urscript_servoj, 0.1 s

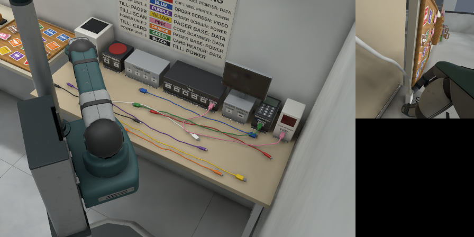R joints -86 75 60 -17 -67, 143 807 893, 59 55 -58, -68 73 0, 15, tips 15 26 124, 16 69 125, 7 44 67. Torso joints 711. Base. Camera -56 -688 2039, 31 60 -74, 92 -39 6
servoj([-1.4993, 1.3018, 1.0463, -0.2943, -1.1609])
rq_move(214)
set_thumb([0.015, 0.026, 0.124])
set_index([0.016, 0.069, 0.125])
set_middle([0.007, 0.044, 0.067])
set_torso([0.711])
set_base([0.000, 0.000, 0.0000])

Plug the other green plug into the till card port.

rq_move(216)
set_index([0.015, 0.067, 0.125])
set_middle([0.006, 0.044, 0.073])
